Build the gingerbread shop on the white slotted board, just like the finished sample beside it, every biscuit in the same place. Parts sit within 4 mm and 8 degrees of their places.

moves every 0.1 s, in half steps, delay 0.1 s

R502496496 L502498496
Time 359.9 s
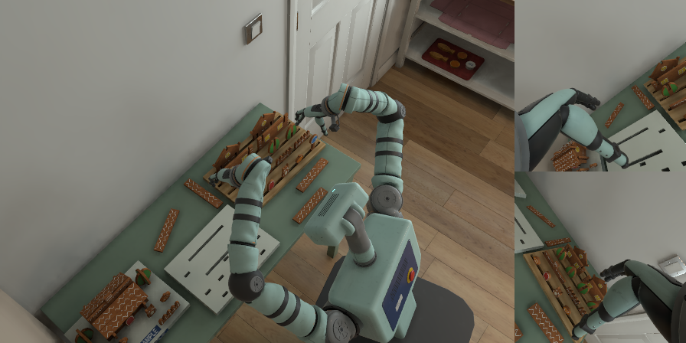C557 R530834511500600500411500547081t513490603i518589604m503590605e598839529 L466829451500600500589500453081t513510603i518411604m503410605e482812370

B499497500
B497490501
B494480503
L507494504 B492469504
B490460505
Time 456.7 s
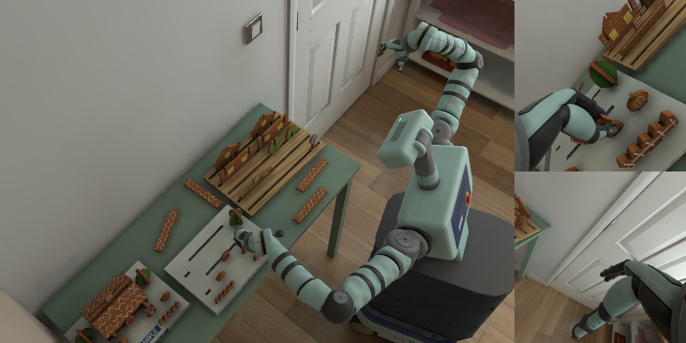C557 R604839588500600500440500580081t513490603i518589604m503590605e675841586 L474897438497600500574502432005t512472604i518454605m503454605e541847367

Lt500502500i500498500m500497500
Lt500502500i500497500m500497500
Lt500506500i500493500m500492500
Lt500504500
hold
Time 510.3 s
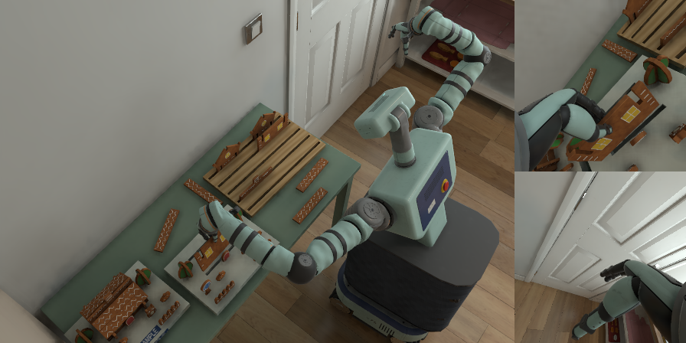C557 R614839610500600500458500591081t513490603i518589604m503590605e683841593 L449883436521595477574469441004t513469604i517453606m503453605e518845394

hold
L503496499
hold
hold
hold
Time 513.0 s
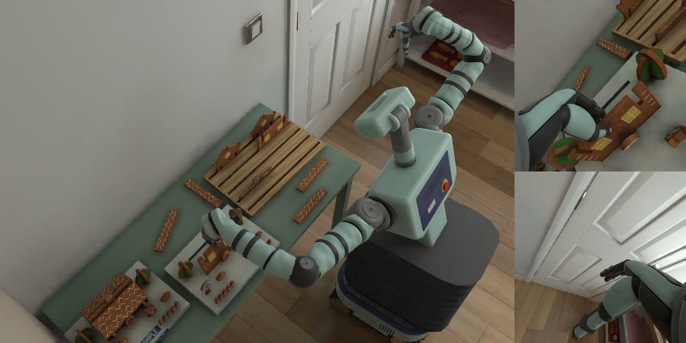C557 R614839610500600500458500591081t513490603i518589604m503590605e683841593 L450889437522595480573470439004t513469604i518453606m503453605e519846392

L514496491511500513500
L512496490511500513500
L512498490510500512500
L512498490510500512500m501504498
L511498492511500513500
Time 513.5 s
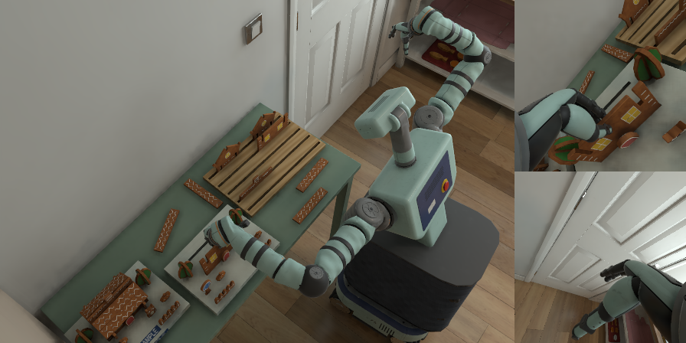C557 R615839610500600500458500591081t513490603i518589604m503590605e683841593 L452889435511599489576484437004t513469604i518453606m503453605e526849386

L513500493511500513500
L514500491510500512500
L511502492507500508500
L507504495506500505500
L505502498504500505500
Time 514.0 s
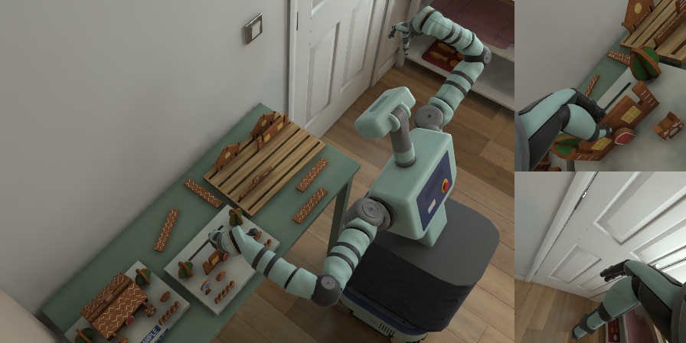C557 R615839610500600500458500591081t513490603i518589604m503590605e683841593 L455891433500600498577499436004t513469604i518453606m504453605e535852380

hold
hold
L503498499t500493498i499505498m500503498
Lt500497499i500502499m500501499
Lt500501500i500499500m500499500
Lt500501500
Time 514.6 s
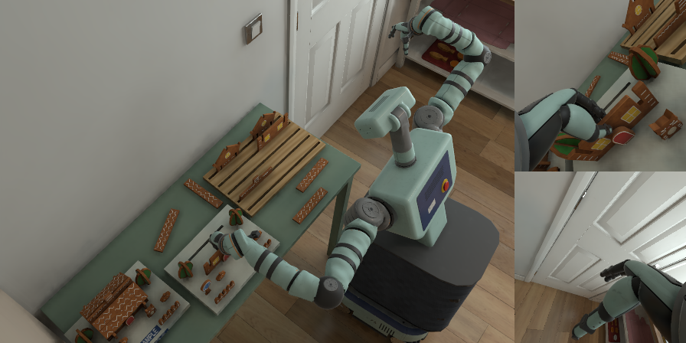C557 R615839610500600500458500591081t513490603i518589604m503590605e683841593 L455891433498600500577501436006t512471605i518452606m504452605e536852379

Lt500502500i500498500m500498500
Lt500502500i500497500m500497500
Lt500504500i500495500m500495500
Lt500505500i500493500m500494500
hold
hold
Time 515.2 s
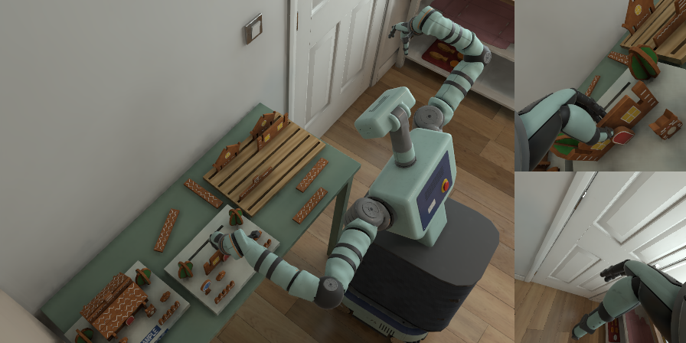C557 R614839610500600500458500591081t513490603i518589604m503590605e683841593 L455891433498600500577501436018t512476605i518445605m504446605e535852379

hold
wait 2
L501484498
L502470501
L508452515
L515440537e481496510
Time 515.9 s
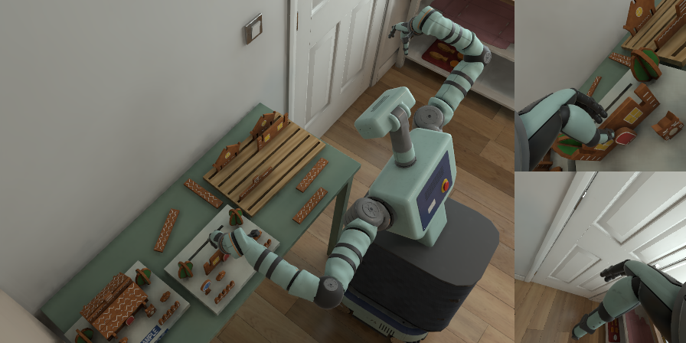C557 R614839610500600500458500591081t513490603i518589604m503590605e683841593 L455888433498600500577501436020t512477605i518444606m504445605e535852379

L523454564
L532480586500502500500
L536494595
L538496601
L538496601
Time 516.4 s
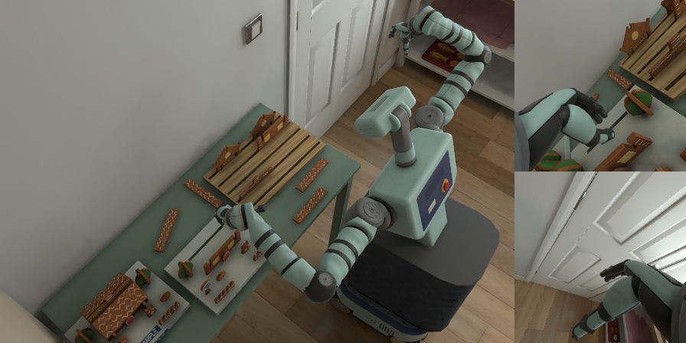C557 R614839610500600500458500591081t513490603i518589604m503590605e683841593 L463880455498600499576501435020t512477605i518444606m504445605e527848385

L537496598501502498500
L537496598
L536496600
L537496598
L537496598
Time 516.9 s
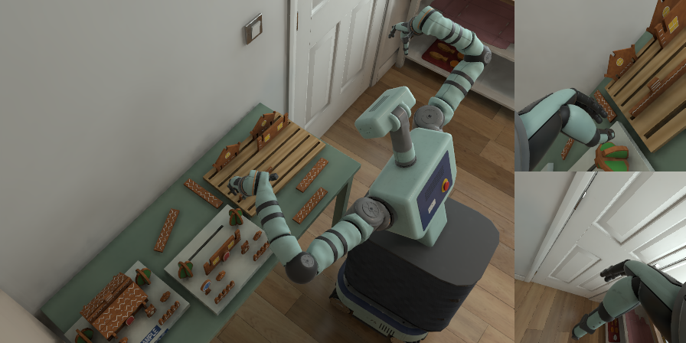C557 R615839610500600500458500591081t513490603i518589604m503590605e683841593 L472880483499600499576500435020t512477605i518444606m504445605e514843400

L537496598502502501500e457474579
L537496598
L537494598501502498500
L537496598501502498500
L537496598
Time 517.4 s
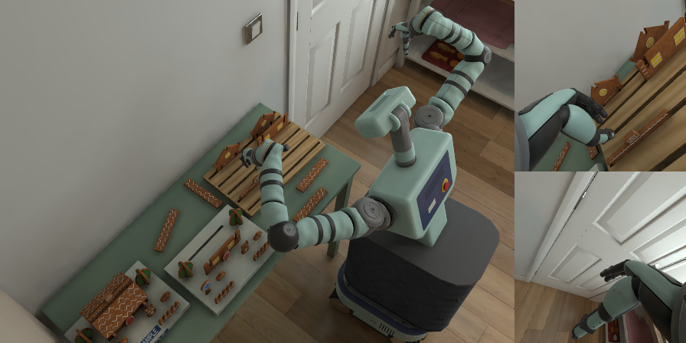C557 R615839610500600500458500591081t513490603i518589604m503590605e683841593 L482879511500600499575499434020t512477605i518444606m504445605e503836424

L535496597e487480599
L535496597
L535496597502502501500
L535494597
L536496595
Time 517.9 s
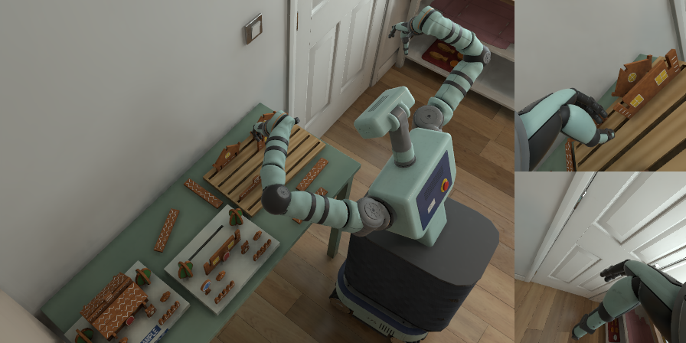C557 R615839610500600500458500591081t513490603i518589604m503590605e683841593 L491879536500600499575499434020t512477605i518444606m504445605e502832446

L534508587503502499500
L528522573
L515530544
L505530516
L500518500
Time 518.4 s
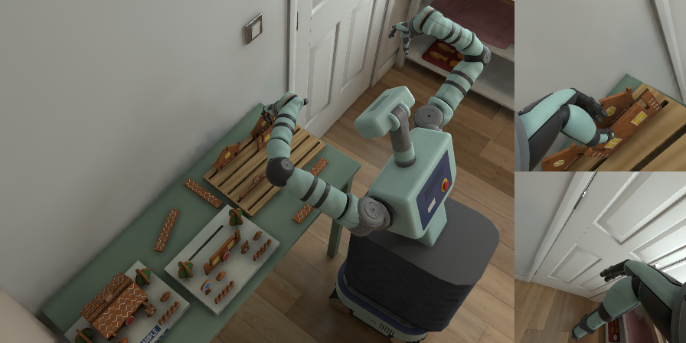C557 R615839611500600500458500591081t513490603i518589604m503590605e683841593 L499885559501600499574499433020t512477605i518444606m504445605e505835469

L500504496
hold
hold
hold
hold
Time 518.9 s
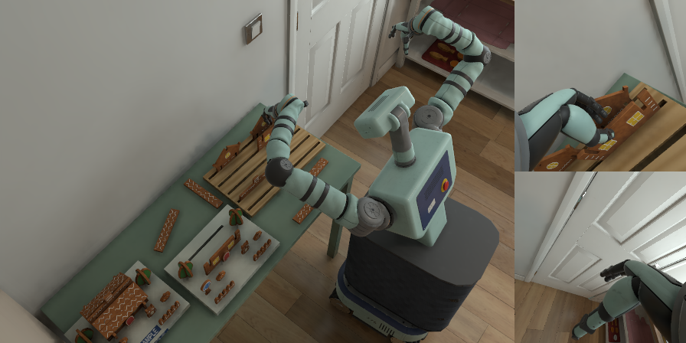C557 R615839610500600500458500591081t513490603i518589604m503590605e683841593 L499886559501600499574499433020t512477605i518444606m504445605e504835469

L498498495
L498498495
hold
hold
L499504497
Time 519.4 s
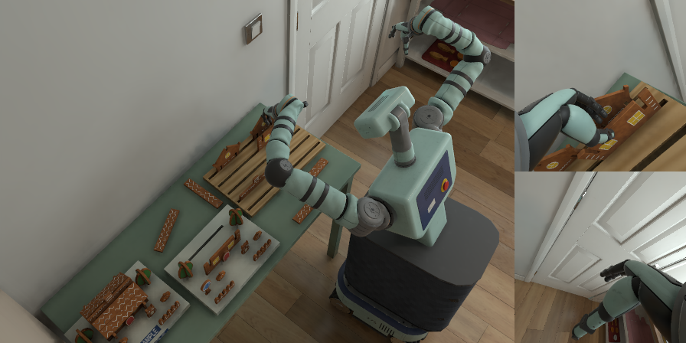C557 R615839610500600500458500591081t513490603i518589604m503590605e683841593 L498887558501600500574499433020t512477605i518444606m504445605e504835468

L499512497502500501500
L500524496
L502530496
L501524498
L499516497
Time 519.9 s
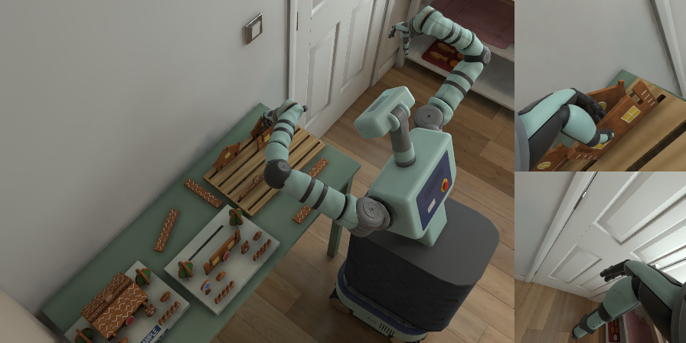C557 R615839610500600500458500591081t513490603i518589604m503590605e683841593 L498893559500600500574500433020t512477605i518444606m504445605e503839469

L502506496
L502500496
hold
Lt500496500i500504500m499502500
Lt500494500i500506500m499505500
Li500506500
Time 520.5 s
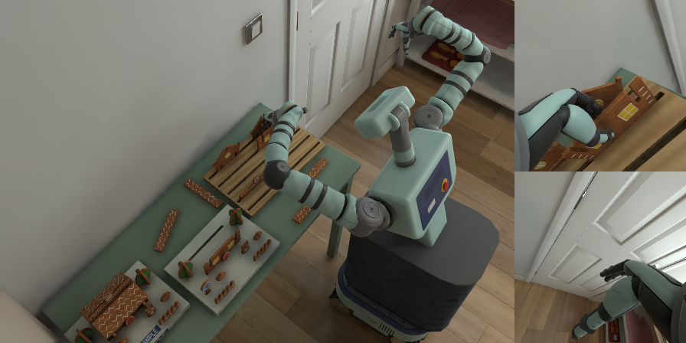C557 R615839610500600500458500591081t513490603i518589604m503590605e683841593 L498895558500600500574500433017t512475605i518446606m504446605e503839469

Lt500495500i500506500m500505500
Lt500495500i500506500m500505500
Lt500495500i500506500m500505500
L501496498t501500500i500502500m500505500
L501490498t501496498i499504498m500501499
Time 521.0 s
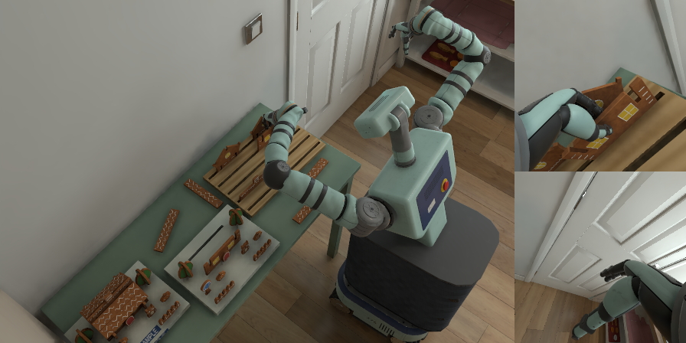C557 R615839610500600500458500591081t513490603i518589604m503590605e683841593 L498895558500600500574500433005t512470605i518452606m503452606e503839469

L499482497t501491497i499506498m501501499
L500472496t501488496i499506497m501501498
L501466494e507482499
L492452480501500503500i500507497m500503499
L483442459
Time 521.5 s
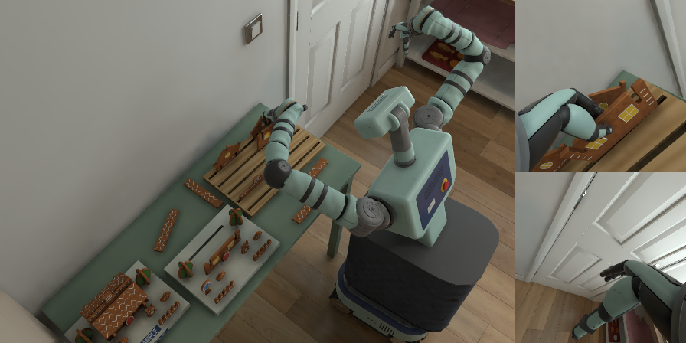C557 R615839610500600500458500591081t513490603i518589604m503590605e683841593 L498890558500600500574500433004t513469604i517453606m504452605e504836468

L471458431503500504500
L458478411503498506500
L454488402503498506500
L453488399503500506500
L453490399503500506500
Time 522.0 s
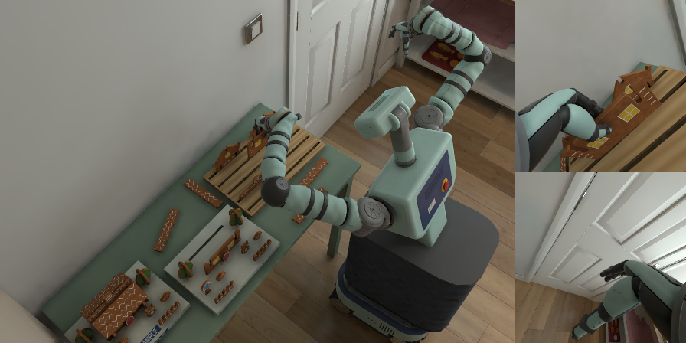C557 R615839610500600500458500591081t513490603i518589604m503590605e683841593 L488881537495600504574507433004t512469604i518453605m504452606e501834441

L455490400503498506500
L455490400503498506500
L455490400503498504500
L455490400502498505500
L455490400503500506500
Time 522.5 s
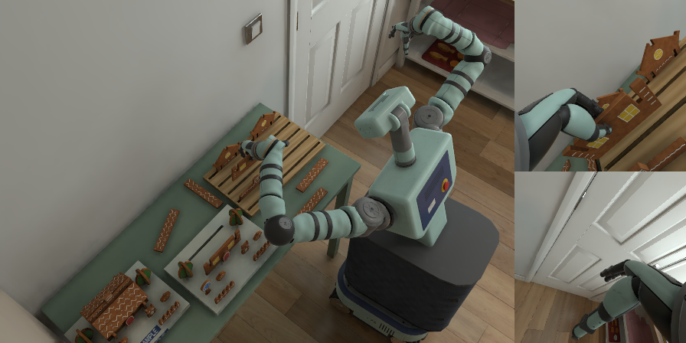C557 R615839610500600500458500591081t513490603i518589604m503590605e683841593 L475879509489599508574513435004t512469604i518453605m504452606e506840413

L455488400503500506500
L454488402503498506500
L454490402503498506500
L454490402503498506500
L456490403503498506500
